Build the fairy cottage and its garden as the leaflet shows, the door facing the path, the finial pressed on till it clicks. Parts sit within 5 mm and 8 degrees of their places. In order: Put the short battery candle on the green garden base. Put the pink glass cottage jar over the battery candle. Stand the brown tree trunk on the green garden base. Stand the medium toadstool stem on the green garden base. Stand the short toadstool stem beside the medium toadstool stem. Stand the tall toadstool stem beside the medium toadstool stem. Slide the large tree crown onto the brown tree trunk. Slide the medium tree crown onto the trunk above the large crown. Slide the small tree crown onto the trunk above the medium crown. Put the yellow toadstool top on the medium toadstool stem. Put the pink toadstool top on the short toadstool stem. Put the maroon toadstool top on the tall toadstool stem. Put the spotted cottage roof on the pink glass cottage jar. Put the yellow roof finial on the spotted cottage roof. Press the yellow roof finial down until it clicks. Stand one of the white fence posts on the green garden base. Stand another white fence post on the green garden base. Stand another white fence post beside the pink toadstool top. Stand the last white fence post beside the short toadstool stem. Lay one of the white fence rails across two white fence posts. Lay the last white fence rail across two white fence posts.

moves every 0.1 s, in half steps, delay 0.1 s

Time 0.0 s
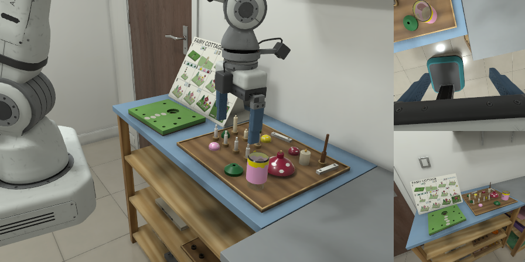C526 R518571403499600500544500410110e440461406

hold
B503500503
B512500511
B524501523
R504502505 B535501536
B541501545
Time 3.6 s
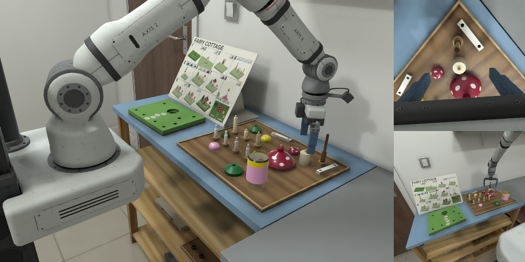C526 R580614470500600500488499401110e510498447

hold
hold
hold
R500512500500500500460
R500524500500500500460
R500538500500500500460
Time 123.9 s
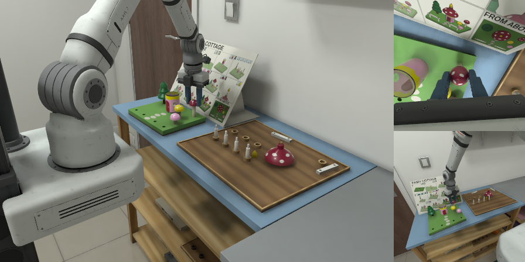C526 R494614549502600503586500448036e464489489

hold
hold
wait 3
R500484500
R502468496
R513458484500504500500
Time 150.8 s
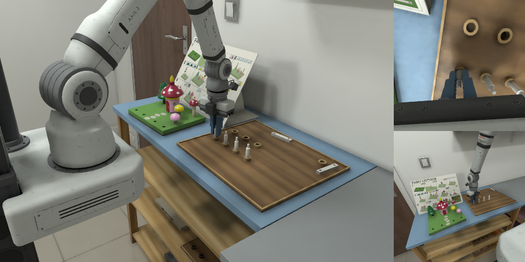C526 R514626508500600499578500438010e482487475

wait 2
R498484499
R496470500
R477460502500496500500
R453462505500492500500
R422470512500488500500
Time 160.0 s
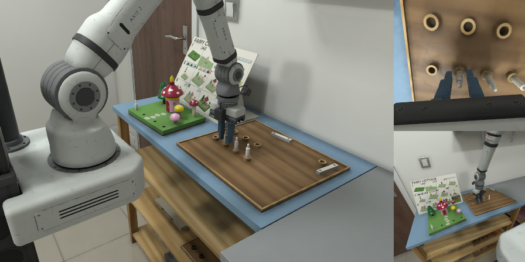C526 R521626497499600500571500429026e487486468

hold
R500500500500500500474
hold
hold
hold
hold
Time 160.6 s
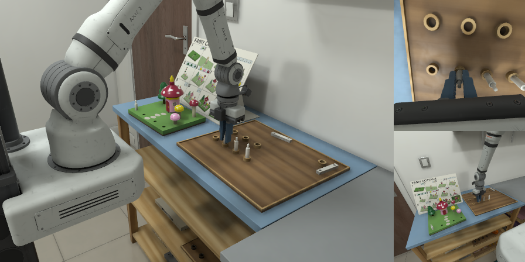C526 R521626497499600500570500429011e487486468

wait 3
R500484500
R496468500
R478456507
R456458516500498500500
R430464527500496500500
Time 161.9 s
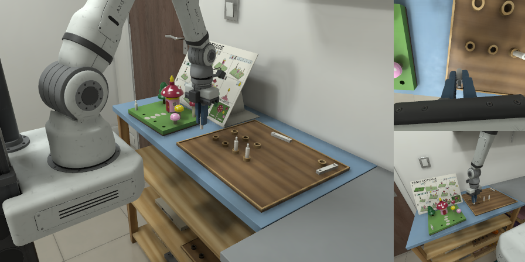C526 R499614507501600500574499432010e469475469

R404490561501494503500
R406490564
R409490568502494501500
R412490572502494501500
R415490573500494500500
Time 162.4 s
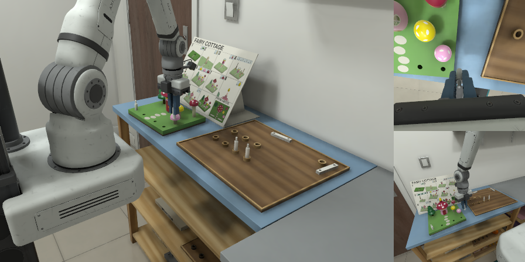C526 R475611522500600500577500436010e455474476

R417492579500494500500
R418498581499494502500
R422506582501494503500
R433516578502496501500
R441526571502496501500
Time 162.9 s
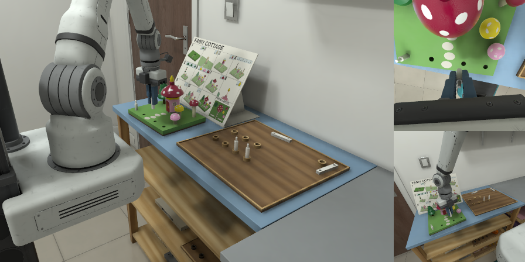C526 R455610541500600499580499440010e443479485

R457534552
R474538534
R490532515502498501500
R496524507
R499512502
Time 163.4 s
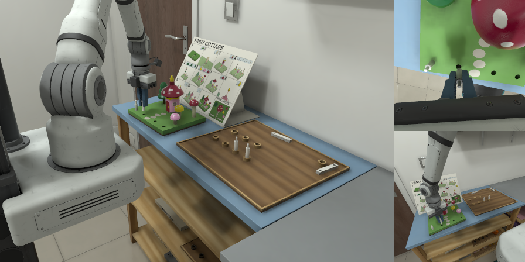C526 R445618553500600500581500442010e439487495

hold
hold
R500510500
R498520499
R498524499
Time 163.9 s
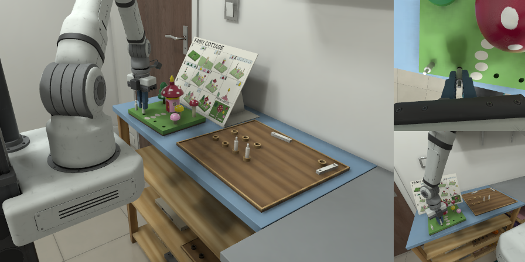C526 R445621553500600500581500442010e439488496

R500522500
R500522500
R500520500
hold
R500504500
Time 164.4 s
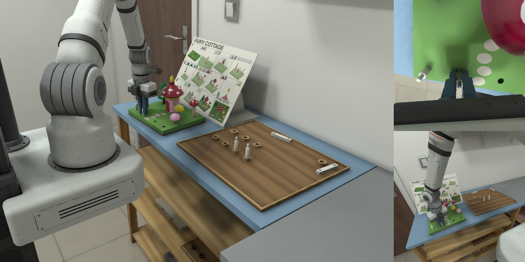C526 R445626553500600500581500442010e439492499

hold
hold
R500504500500500500515
hold
hold
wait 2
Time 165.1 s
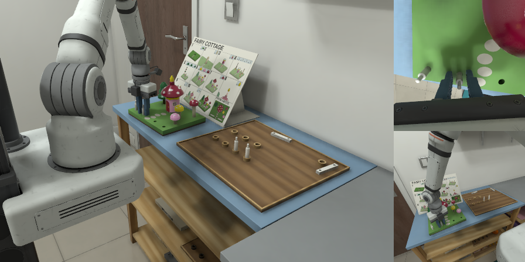C526 R445627553500600500581500442025e439492499

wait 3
R500482500
R500464500
R502446496
R510444489
R532450473500504500500
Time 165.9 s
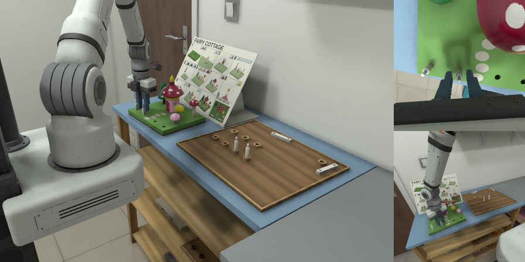C526 R445621553500600500581500442025e439488496

R556460457500506500500
R577474438498508499500
R587482432498508499500
R589490427498508499500
R591492428500510500500
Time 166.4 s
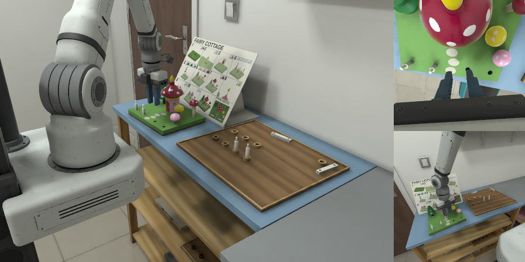C526 R459612542500600500579500438025e446480486

R591494428500510500500
R591496428500508500500
R589496427498508499500
R589496427498508499500
R589496427498510499500
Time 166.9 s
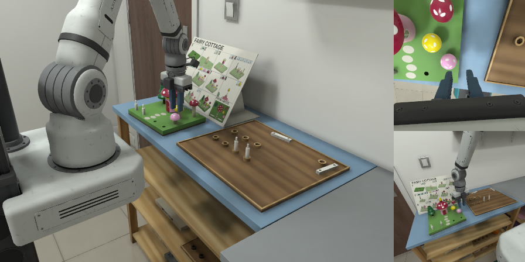C526 R481610524499600500574501432025e458475475

R591496428499510497500
R591496428499508497500
R591496428498508499500
R591498428500508500500
R591500428500510500500
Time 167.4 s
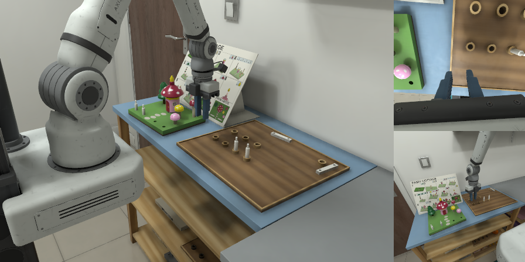C526 R504609506500600500568500427025e469474466

R588504428498508499500
R581506434498508499500
R568510447499506497500
R548514459499506497500
R530516477
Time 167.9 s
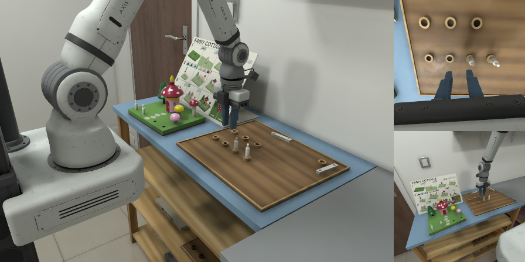C526 R525610489499600500563501422025e481476457

R517516489
R507510495500500500500
hold
hold
hold
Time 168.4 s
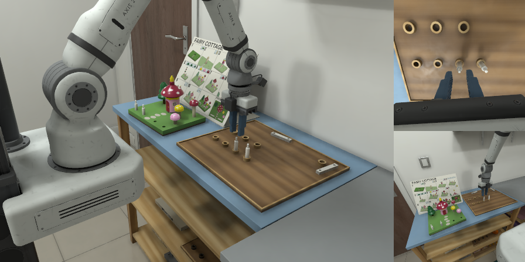C526 R529613485500600500562500421025e485478456

R500512500
R500526500
R500542500
R500546500
R500542500
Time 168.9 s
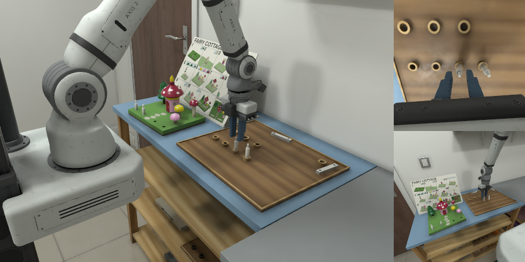C526 R529619485500600500562500422025e487481458

R500532500
R500522500
R500516500
R500508500
hold
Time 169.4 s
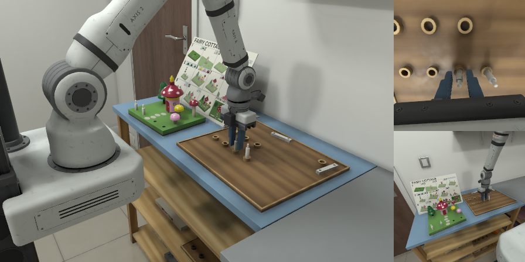C526 R529626485500600500562500422025e491485461

hold
R501500498500500500475
hold
R500500500
hold
hold
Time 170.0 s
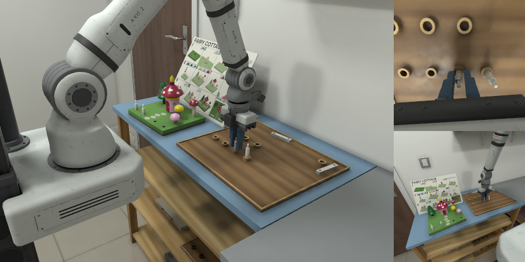C526 R529626485500600500562500422013e492486461

hold
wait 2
R500484500
R497468501
R479458505500496500500
R457462514500492500500
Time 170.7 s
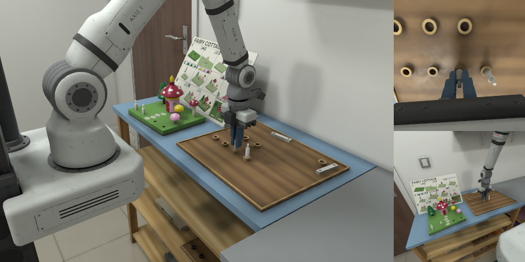C526 R529623485500600500562500422010e490484460

R428470526500486500500
R408478536500482500500
R397484544500478500500
R398490549499478502500
R400494554499478502500
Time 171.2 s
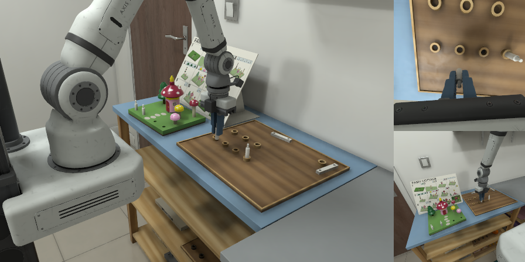C526 R511616492501600500571499430010e477476462

R401498557502478501500
R404498561502478501500
R406498564502478501500
R410498571499478502500
R412498574499478502500
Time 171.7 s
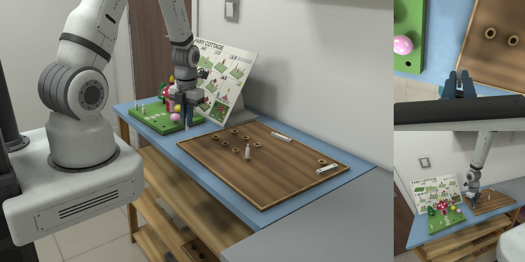C526 R487615506501600500583499445010e463474471

R417500579502480501500
R420502581502480501500
R425506581502480501500
R433508578501480503500
R449512564501484503500
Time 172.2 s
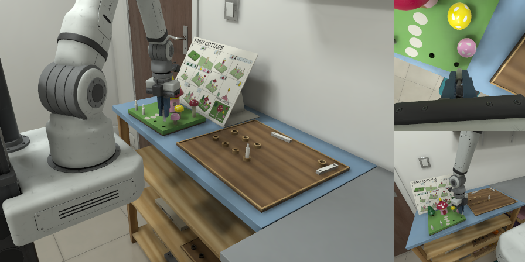C526 R466616526501600500592499460010e451477481

R465514547500488500500
R478516529500494500500
R487514516500496500500
R496510507
hold
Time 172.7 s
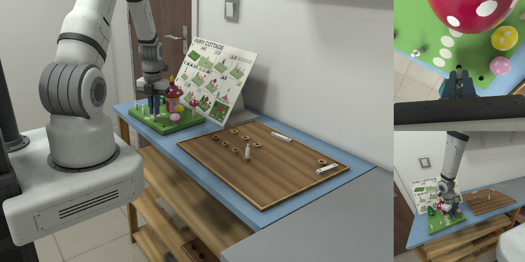C526 R458619537500600499595500469010e446482488

hold
hold
R500508500
R500516500
R501518503
R501514503
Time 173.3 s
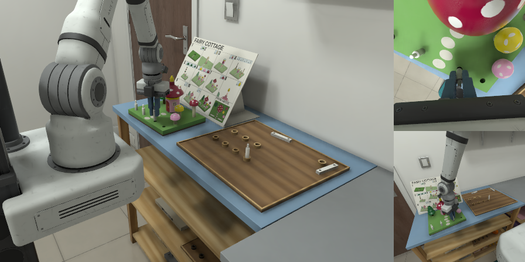C526 R458621537500600500595500469010e447483489

R500514500
R500522500
R500528500
R499520502
R499506502
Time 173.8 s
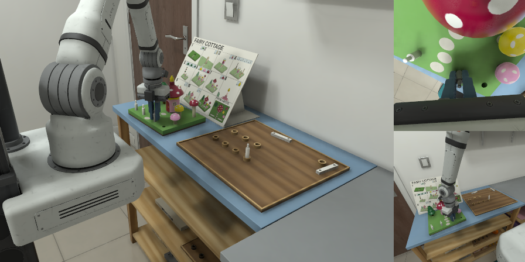C526 R458626537500600499595500469010e447486492

hold
hold
R500504500502500501516
hold
hold
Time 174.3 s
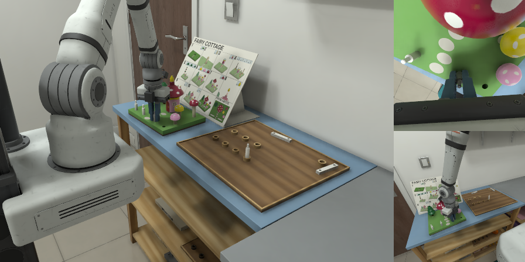C526 R458626537500600500595500469010e447486492

hold
R500498500
hold
hold
hold
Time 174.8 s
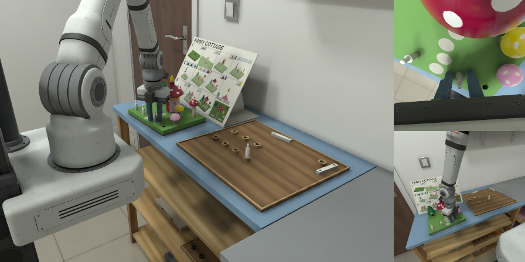C526 R458626537500600500595500469026e448486493

R500482500
R500462500
R504446497
R512442490500502500500
R537450472500508500500
R561462451500514500500
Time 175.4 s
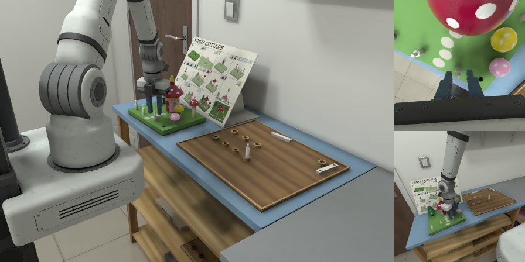C526 R459617536500600500595500469026e447481487

R581474434500518500500
R591482428500520500500
R593490424498522499500
R593494424498522499500
R594496427498522499500
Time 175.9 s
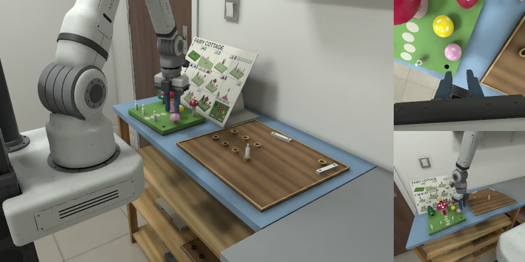C526 R478611521500600501589500455026e456474475

R595496425498522499500
R595496425498522499500
R593496424500520500500
R593496424500520500500
R595496425498520499500
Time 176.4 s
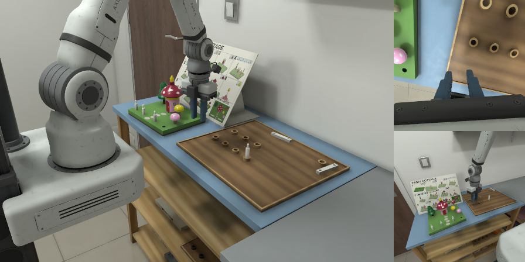C526 R501610502499600500579501439026e468473464

R595498425498522499500
R594498427499522497500
R592502426499522497500
R587506430498520499500
R572512443498516499500
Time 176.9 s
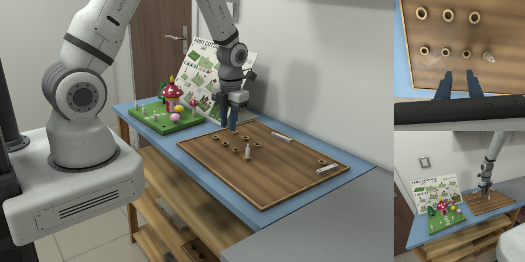C526 R524609484500600500567500426026e480474454

R553514458498512499500
R531516475
R518516487500504500500
hold
R503504499
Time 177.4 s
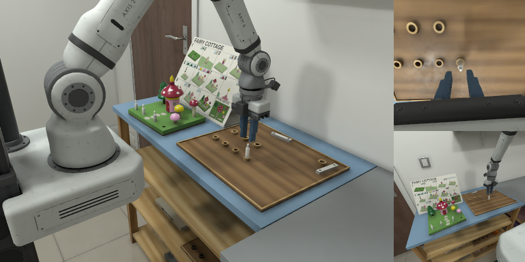C526 R536613474499600500560500420026e488478450

hold
hold
hold
R500512500
R498526499
R500542500
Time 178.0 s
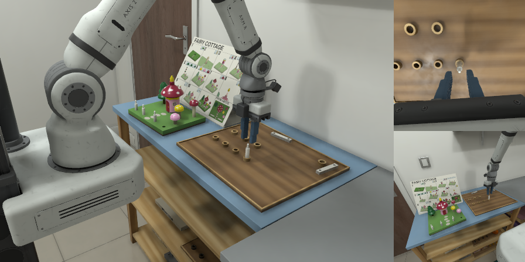C526 R537614474500600500559500419026e489479451

R500546500
R500542500
R498532499
R500522500
R500516500
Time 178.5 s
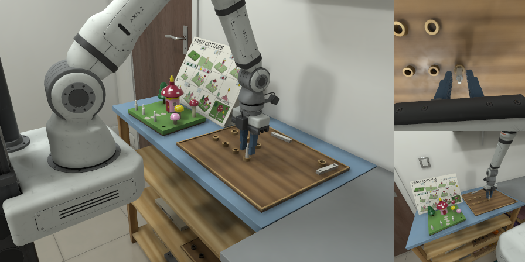C526 R536624474499600500559500419026e495485453

hold
hold
hold
R500500500500500500474
hold
hold
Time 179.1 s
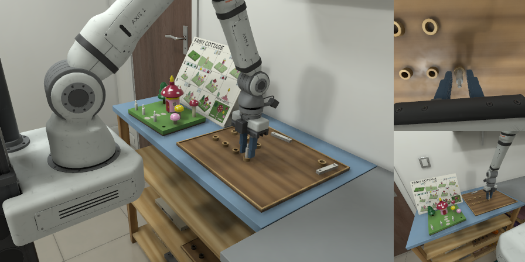C526 R536626474500600500559500419026e496486454

hold
hold
hold
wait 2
R498482499
R494466504
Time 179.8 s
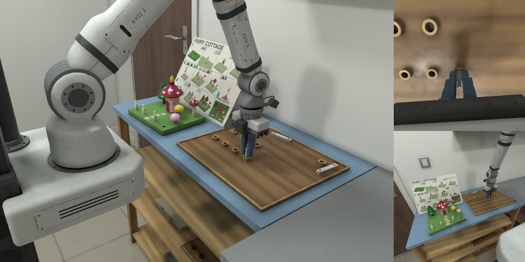C526 R537626474500600500559500419010e496486454

R478456516500496500500
R456460534500490500500
R431468552500484500500
R413478565500480500500
R403486571500480500500
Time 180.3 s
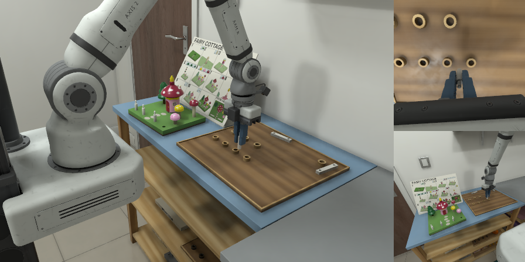C526 R529618480500600500564500423010e487479455

R402492573500480500500
R403496571500478500500
R403496571502478501500
R400498572501480503500
R400498572501480503500
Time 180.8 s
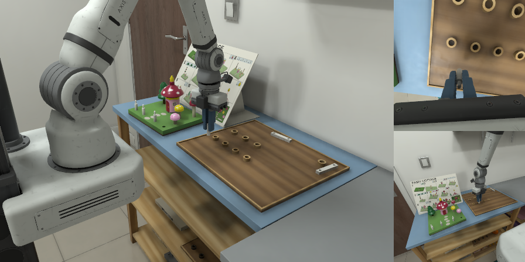C526 R505615498501600499577499436010e473475465

R402498573502478501500
R402500573502478501500
R403504571500480500500
R409508568499480502500
R426512557501484503500
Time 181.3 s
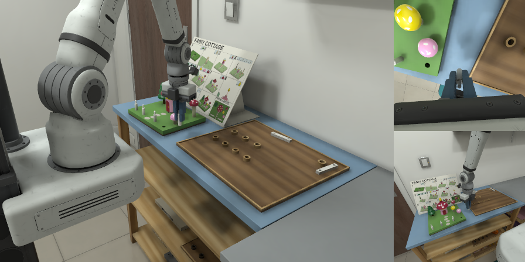C526 R480615516501600500587499451010e459475475

R445514541502488501500
R467516526502494501500
R481518515500496500500
R493512505
hold
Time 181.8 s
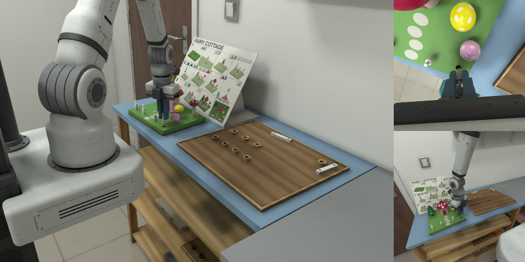C526 R467619525500600500591499459010e452479483

hold
hold
hold
R500508500
R498518499
R500524500
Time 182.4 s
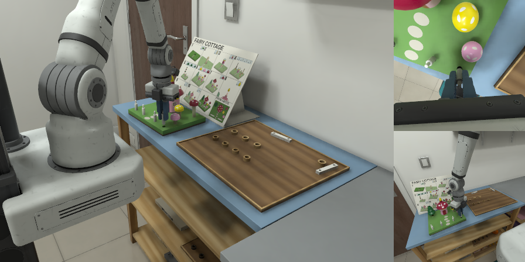C526 R467620525500600500591499460010e452479483

R500522500
R501522498
R500520500
R500512500
hold
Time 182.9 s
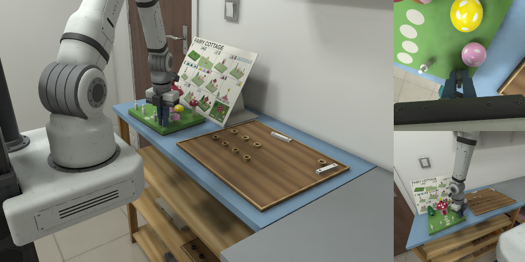C526 R467625525501600500591499460010e454483487

hold
R500500500500500500516
hold
hold
hold
